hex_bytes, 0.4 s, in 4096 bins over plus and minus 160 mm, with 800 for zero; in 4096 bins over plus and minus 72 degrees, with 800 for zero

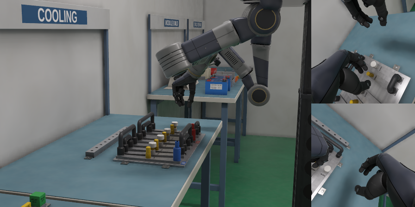R 134 243 1791, 0 100 0, -96 0 27, 34, tips 15 23 125, 24 71 125, 6 72 125, -10 40 66, -21 39 59. L 120 295 1654, -1 100 0, 70 1 -72, 24, tips 15 -27 125, 23 -66 125, 6 -66 125, -9 -39 64, -22 -40 58. Base. Camera 440, 0 18 98, 100 0 0

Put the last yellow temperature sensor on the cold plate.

800800800800800800A708008008008008008008008008008008008008008008008DB9867A6800800800BF88008008008008008008008008007F37F481980B80E816800800800
